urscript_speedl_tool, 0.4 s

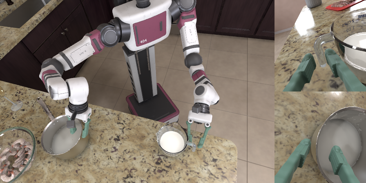R -319 628 273, -27 88 -38, -94 -15 31, 35. L 138 680 222, -31 27 -91, -95 2 32, 19. Camera 739, -10 81 58, 99 13 0

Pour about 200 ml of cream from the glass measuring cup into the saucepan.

speedl(in_tool([-0.011, 0.018, -0.150, 0.00, 0.00, 0.00]), a=5) # right
rq_move(166) # right
speedl(in_tool([0.034, -0.001, -0.131, -0.01, 0.00, 0.00]), a=5) # left
rq_move(140) # left
